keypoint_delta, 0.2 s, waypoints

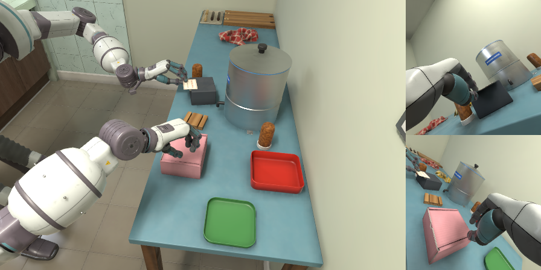R -36 625 607, 30 93 22, 74 -37 55, 20, tips 22 38 153, 30 78 154, 5 78 154. L -67 678 1094, 86 50 8, -50 87 -3, 0, tips 22 -49 153, 30 -68 155, 6 -68 154. Base. Camera 759, 2 68 73, 100 -4 0

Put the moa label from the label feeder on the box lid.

R500500500497503498504499503t500500500i500500500m501500500 L504497489497500521498501515t501490497i500512495m500502499 B500500500
